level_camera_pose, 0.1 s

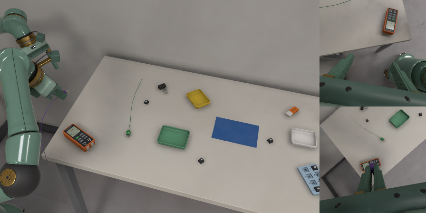R -304 745 735, 35 88 33, 70 -1 -72, 7. L -434 867 971, 37 88 -30, -64 0 -77, 85. Base. Camera 1041, 0 74 68, 100 0 0
R424686434535588533570499428007 L391717493537588470436500423085 B500500500

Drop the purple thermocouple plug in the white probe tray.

R424686434535588533570499428000 L392717493 B502494503
